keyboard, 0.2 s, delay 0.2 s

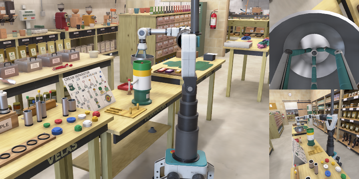R 67 560 2558, -1 100 1, 100 1 -8, 19, tips 0 -15 198, 14 9 199, -14 8 198. Base. Camera 773, 0 29 96, 100 0 0

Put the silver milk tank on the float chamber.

> a1 r32 s37 x15
